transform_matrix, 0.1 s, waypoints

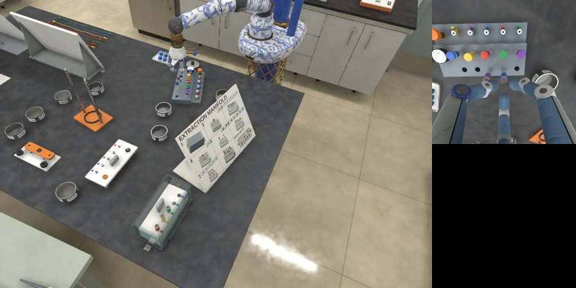R 659 -143 972, 1 0 -100, 100 3 1, 22, tips 0 -19 146, 16 10 147, -16 9 146. Base. Camera 1579 732 1924, -52 -35 -78, -59 81 4
matrix: -0.029 1.000 0.006 0.659 1.000 0.029 -0.001 -0.143 -0.001 0.006 -1.000 0.972; gripper: 0.022; thumb: 0.000 -0.019 0.146; index: 0.016 0.010 0.147; middle: -0.016 0.009 0.146
base: 0.000 0.000 0.000

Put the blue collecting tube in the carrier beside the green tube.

matrix: -0.024 1.000 0.010 0.659 1.000 0.024 -0.005 -0.142 -0.005 0.010 -1.000 0.972; gripper: 0.021
base: 0.010 -0.012 0.001
